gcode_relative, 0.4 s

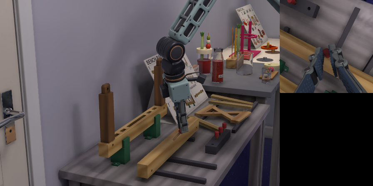R 409 174 893, -1 -31 -95, -67 71 -22, 14. Base. Camera -190 1494 1419, 48 -83 -28, -87 -50 -2

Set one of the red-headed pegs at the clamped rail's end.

G91 G1 X13.5 Y36.5 Z-7.1 A9.6 B-10.2 C-9.0 S0.4
